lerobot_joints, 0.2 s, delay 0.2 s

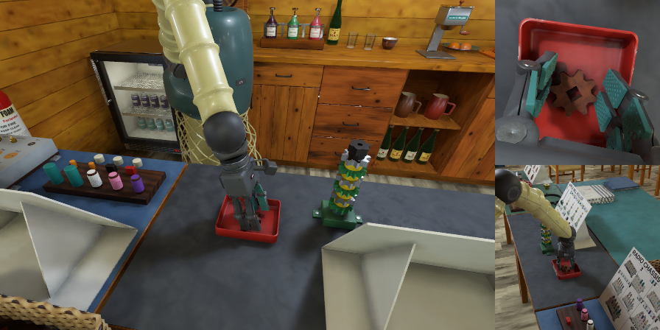R joints 142 20 -12 97 11 -31 120, 792 -464 31, 25 14 -96, 48 -88 -1, 57. Torso joints 480. Camera 1096 -759 500, -60 53 -60, 66 75 0
{"j1.pos": 141.8, "j2.pos": 20.1, "j3.pos": -12.3, "j4.pos": 97.0, "j5.pos": 11.2, "j6.pos": -31.1, "j7.pos": 119.5, "grip.pos": 51, "t1.pos": 479.7}

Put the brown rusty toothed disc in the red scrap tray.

{"j1.pos": 141.8, "j2.pos": 20.1, "j3.pos": -12.3, "j4.pos": 97.0, "j5.pos": 11.2, "j6.pos": -31.1, "j7.pos": 119.5, "grip.pos": 64, "t1.pos": 479.6}
